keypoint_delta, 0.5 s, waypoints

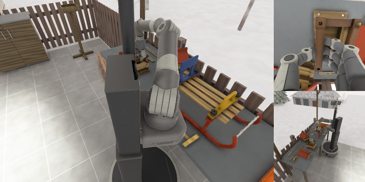R 15 690 1138, -1 100 4, -51 -4 86, 17, tips 0 -21 175, 30 19 178, 0 19 178, -30 20 178. Base. Camera 867, -1 69 72, 100 2 0

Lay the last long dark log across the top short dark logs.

R500541498493499513508500489t500525488i500486495m500486495r500486495 B500500500
